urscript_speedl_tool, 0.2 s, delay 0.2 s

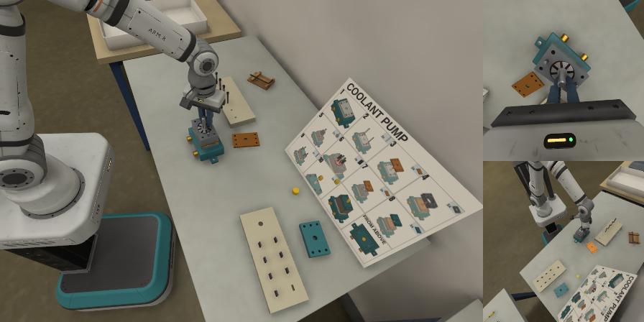R -78 593 553, 0 100 0, -94 0 34, 11. Base. Camera 693, 5 83 56, 100 -5 0

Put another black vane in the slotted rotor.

speedl(in_tool([0.024, -0.027, -0.188, 0.00, 0.00, -0.18]), a=5)
rq_move(223)
set_base([0.000, 0.000, 0.00])
